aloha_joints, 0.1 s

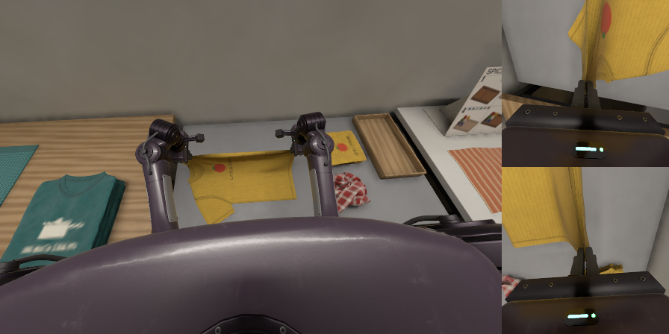R joints 4 -2 4 105 -11 -97 -82, 501 -226 883, 20 0 -98, 98 -2 20, 3. L joints 8 -6 10 101 -36 -98 -65, 511 216 884, 20 0 -98, -98 2 -20, 3. Torso joints 790. Base. Head -6 62. Camera 119 -6 1482, 47 -5 -88, -10 -100 0
[0.135, -0.101, 0.170, 1.768, -0.637, -1.712, -1.138, 0.03, 0.063, -0.033, 0.062, 1.836, -0.190, -1.693, -1.427, 0.03, 0.790, 0.000, 0.000, 0.000, -0.098, 1.080]

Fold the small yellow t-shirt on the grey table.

[0.070, -0.146, 0.196, 1.896, -0.657, -1.739, -1.162, 0.01, -0.008, -0.049, 0.068, 1.961, -0.198, -1.712, -1.431, 0.00, 0.790, 0.000, 0.000, 0.000, -0.097, 1.080]
